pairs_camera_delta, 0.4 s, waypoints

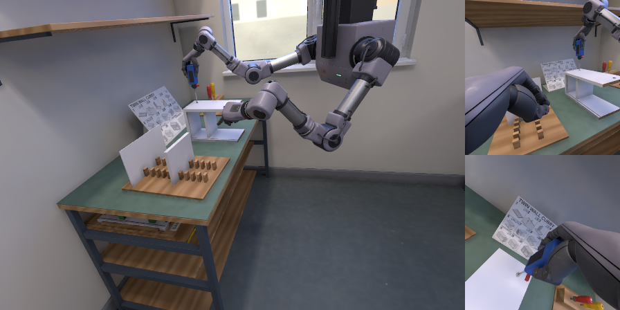R -228 -448 1429, 9 88 47, -96 -4 26, 36, tips 14 21 124, 23 72 125, 5 72 125, -13 73 121, -32 67 109. L 3 -145 1038, -5 37 93, 90 42 -11, 0, tips 14 -39 123, 21 -48 125, 5 -50 124, -11 -51 122, -37 -88 109. Base. Camera 1417, -11 -88 -47

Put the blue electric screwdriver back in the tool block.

R: position x=+0 y=+3 z=+1 rotation rx=+0.1 ry=+0.6 rz=-0.2 grip=-15 thumb thumb_x=+7 thumb_y=+39 thumb_z=-15 index index_x=-1 index_y=-17 index_z=-4 middle middle_x=+0 middle_y=-13 middle_z=-4 ring ring_x=+0 ring_y=-8 ring_z=-2 little little_x=+0 little_y=+0 little_z=+0 | L: position x=+1 y=+0 z=+0 rotation rx=+0.0 ry=+0.0 rz=-0.1 thumb thumb_x=+1 thumb_y=-4 thumb_z=-1 index index_x=+0 index_y=-3 index_z=+0 middle middle_x=+0 middle_y=+1 middle_z=+0 ring ring_x=+0 ring_y=+0 ring_z=+0 little little_x=+0 little_y=+0 little_z=+0 | base forward=+0 left=+0 turn_left=+0.0
